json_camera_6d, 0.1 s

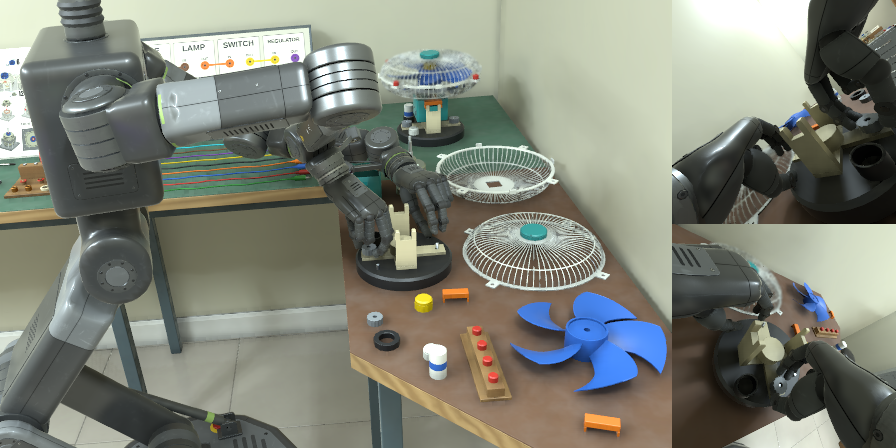R 60 38 1282, 7 88 47, 78 24 -57, 29, tips 15 25 125, 24 68 126, 7 69 126, -10 40 66, -21 39 59. L 178 8 1314, 33 93 -14, -30 24 92, 29, tips 15 -25 124, 24 -69 125, 6 -69 126, -10 -40 66, -21 -39 60. Camera 688, -7 -88 -47
{"right": {"position": [0.060, 0.038, 1.282], "rotation": [0.615, -0.410, 0.673, 0.785, 0.239, -0.572], "gripper": 0.029, "thumb": [0.015, 0.025, 0.125], "index": [0.024, 0.068, 0.126], "middle": [0.007, 0.069, 0.126], "ring": [-0.010, 0.040, 0.066], "little": [-0.021, 0.039, 0.059]}, "left": {"position": [0.178, 0.008, 1.314], "rotation": [-0.896, 0.264, -0.357, -0.298, 0.238, 0.924], "gripper": 0.029, "thumb": [0.015, -0.025, 0.124], "index": [0.024, -0.069, 0.125], "middle": [0.006, -0.069, 0.126], "ring": [-0.010, -0.040, 0.066], "little": [-0.021, -0.039, 0.060]}}

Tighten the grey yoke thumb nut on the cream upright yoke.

{"right": {"position": [0.061, 0.038, 1.282], "rotation": [0.620, -0.409, 0.669, 0.781, 0.242, -0.576], "gripper": 0.027, "thumb": [0.015, 0.027, 0.125], "index": [0.024, 0.066, 0.126], "middle": [0.007, 0.066, 0.126], "ring": [-0.010, 0.040, 0.066], "little": [-0.021, 0.039, 0.059]}, "left": {"position": [0.179, 0.014, 1.319], "rotation": [-0.896, 0.266, -0.357, -0.299, 0.233, 0.925], "gripper": 0.045, "thumb": [0.012, -0.009, 0.125], "index": [0.024, -0.069, 0.126], "middle": [0.006, -0.069, 0.126], "ring": [-0.010, -0.040, 0.065], "little": [-0.021, -0.039, 0.060]}}
